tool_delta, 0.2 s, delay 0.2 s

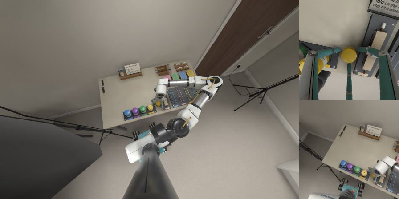R 86 990 338, 0 100 0, 100 0 -3, 68, tips 0 -40 200, 35 21 199, -34 21 199. Camera 1016, 0 93 36, 100 0 0

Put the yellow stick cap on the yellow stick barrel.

R500501504500500500499t500501499i501500500m500501499
